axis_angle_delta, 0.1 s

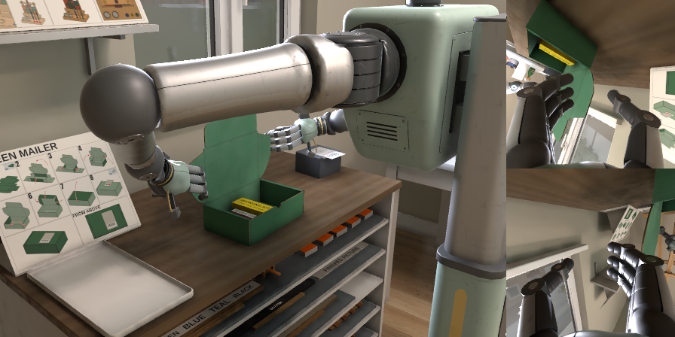R 617 -265 940, 61 78 -18, -79 62 1, 52, tips 0 -36 145, 23 34 147, 0 34 147, -23 34 147. L 511 192 932, 35 -73 -59, 77 58 -27, 52, tips 0 36 145, 23 -34 146, 0 -34 146, -23 -34 146. Base. Camera -335 924 1382, 62 -71 -34, -76 -65 -1

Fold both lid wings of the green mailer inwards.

right position: 0.0 0.0 0.0; rotation: 1.00 -0.02 0.05 0.1; gripper: 5.3; thumb: 0.0 0.0 0.0; index: 0.0 0.0 0.0; middle: 0.0 0.0 0.0; ring: 0.0 0.0 0.0
left position: 4.3 1.5 0.0; rotation: -0.37 -0.90 0.23 16.1; gripper: 5.2; thumb: 0.0 0.0 0.0; index: 0.0 0.0 0.0; middle: 0.0 0.0 0.0; ring: 0.0 0.1 0.0
base: 0.0 0.0 0.0
